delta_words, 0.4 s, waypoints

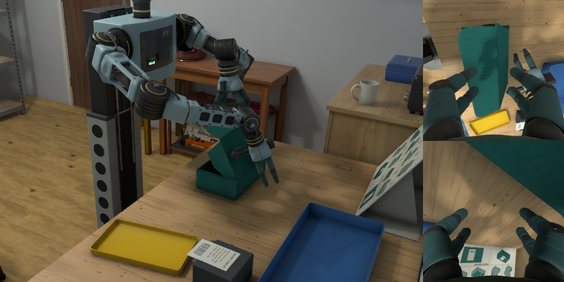R 211 713 1308, 38 91 14, -8 -12 99, 81, tips 18 -48 131, 19 49 131, -19 48 131, -19 -48 131. L 90 544 1420, 16 98 -8, 81 -18 -56, 50, tips 19 33 131, 19 -33 131, -19 -33 131, -19 33 131. Base. Camera 798, 1 42 91, 100 -3 0

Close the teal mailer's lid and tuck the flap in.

R left 4 down 2 away 2 tipaway 0 open 1t500500500i500500500m500500500r500500500 L right 35 down 5 near 20 tipaway 14 tipleft 23 close 1t500500500m500500500r500500500 B500500500
